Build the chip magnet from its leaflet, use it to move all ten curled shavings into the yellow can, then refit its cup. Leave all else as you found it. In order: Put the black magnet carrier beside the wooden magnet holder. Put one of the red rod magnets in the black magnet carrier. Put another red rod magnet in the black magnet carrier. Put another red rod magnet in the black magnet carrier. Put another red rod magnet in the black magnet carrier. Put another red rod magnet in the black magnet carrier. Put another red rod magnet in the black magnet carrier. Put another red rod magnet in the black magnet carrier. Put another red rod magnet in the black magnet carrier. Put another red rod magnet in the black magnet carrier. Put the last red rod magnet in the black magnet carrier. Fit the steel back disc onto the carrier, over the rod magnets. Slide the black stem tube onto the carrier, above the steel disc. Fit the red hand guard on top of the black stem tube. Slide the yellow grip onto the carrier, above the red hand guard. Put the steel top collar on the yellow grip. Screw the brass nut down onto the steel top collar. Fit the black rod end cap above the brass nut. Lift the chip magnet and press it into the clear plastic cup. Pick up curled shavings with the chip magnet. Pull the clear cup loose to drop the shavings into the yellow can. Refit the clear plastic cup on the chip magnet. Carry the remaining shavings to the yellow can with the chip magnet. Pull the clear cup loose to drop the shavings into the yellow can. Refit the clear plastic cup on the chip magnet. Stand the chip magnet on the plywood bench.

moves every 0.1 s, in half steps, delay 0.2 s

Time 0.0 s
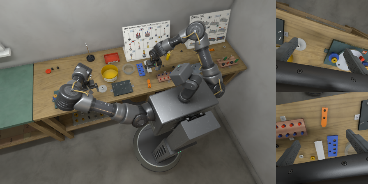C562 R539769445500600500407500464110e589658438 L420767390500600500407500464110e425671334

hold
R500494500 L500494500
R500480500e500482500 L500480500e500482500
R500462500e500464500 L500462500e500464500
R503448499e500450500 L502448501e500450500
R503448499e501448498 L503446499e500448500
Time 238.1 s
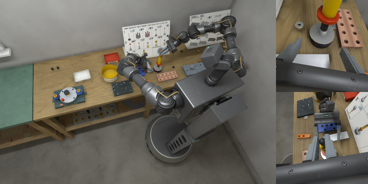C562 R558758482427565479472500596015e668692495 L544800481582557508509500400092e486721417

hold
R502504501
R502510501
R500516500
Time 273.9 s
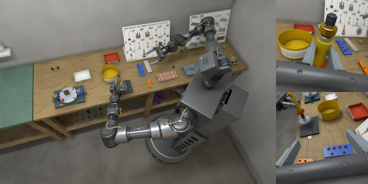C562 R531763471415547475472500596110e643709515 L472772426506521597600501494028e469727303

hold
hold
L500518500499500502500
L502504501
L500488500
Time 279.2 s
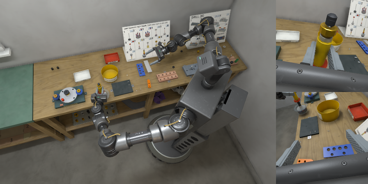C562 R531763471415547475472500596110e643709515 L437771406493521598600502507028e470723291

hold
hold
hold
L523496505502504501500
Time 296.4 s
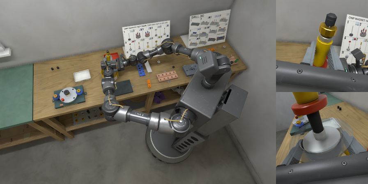C562 R448781461404522481481500598088e570738485 L451749464488520597599502511028e470717337

R501488498 L503508499
R501492498 L503506499
R501496498 L503502499
R503500499 L504498499
R503504499 L504494499
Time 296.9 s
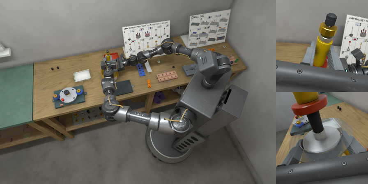C562 R447780461404522481481500598088e570738485 L450748464488520597599503512028e470717337

R504508499 L504492499
L503490499
hold
hold
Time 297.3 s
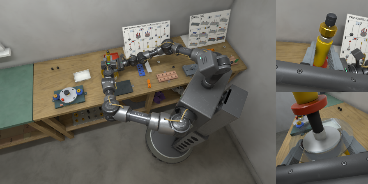C562 R447781460404521481480500598088e570739484 L451749464488521597599503512028e470716337

R503506499500500500521
hold
hold
hold
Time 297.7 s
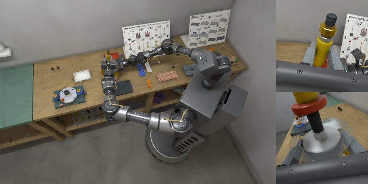C562 R447781460404521481481500598090e570739484 L451748464488521597599503511028e470716337

hold
hold
R510498501
R524498504
R541496509
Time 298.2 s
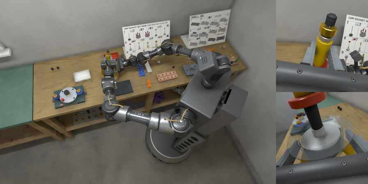C562 R447782460404521481481500598109e570740484 L451748464488521597599503511028e470716337

R556494510
R567490513
R575488514
R570480512501500496500
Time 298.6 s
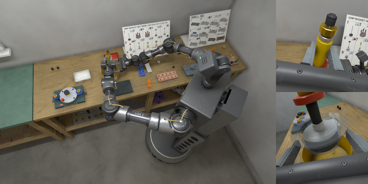C562 R454781462404521481481500598109e575739489 L450748464488521597599503511028e470716337

R554472509504500487500e536446545
R532460504505500477500 L497496489
R515454500506498468500 L487496469
R505446497508498463500 L475496441502502501500
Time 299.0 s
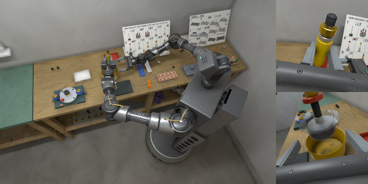C562 R466778464405524482481500598109e586734498 L451748464488521597599503511028e470716337

R501442498508500461500 L465496419e485490428
R503444497509500459500 L461498406500504500500e486488420
R504444499509500459500 L456498402500504500500e489492417
R506446502508500463500 L456498402e493494418
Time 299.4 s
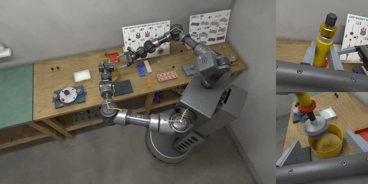C562 R468769465413546483480500598109e583716502 L447748455489521597599502511028e468716328

R504456501506502468500 L458498402503502499500e497494419
R504470499505500478500 L457500404503502499500
L460502407
R504496501501500496500 L466516422502502501500
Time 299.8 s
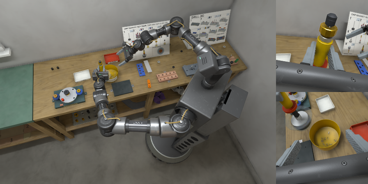C562 R469759465426566486481500598109e577698497 L438749437491521597600502509028e467714313

L476534444
L486554464500502500500
L490564478
L495562484
